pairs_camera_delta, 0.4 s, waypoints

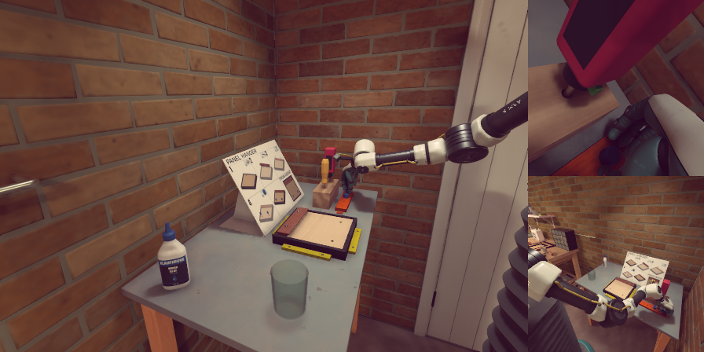R 378 58 1144, 3 95 30, -5 -30 95, 31, tips 15 24 124, 21 70 125, 4 70 125, -12 69 122, -28 71 110. Base. Camera 448, -4 -95 -30

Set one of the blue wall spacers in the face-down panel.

position x=+0 y=+2 z=+1 rotation rx=-0.1 ry=-0.2 rz=-0.1 grip=-14 thumb thumb_x=+0 thumb_y=+6 thumb_z=-1 index index_x=+0 index_y=-7 index_z=-1 middle middle_x=+0 middle_y=-4 middle_z=+0 ring ring_x=+0 ring_y=+0 ring_z=+0 little little_x=+0 little_y=-1 little_z=+0 | base forward=+0 left=+0 turn_left=+0.0
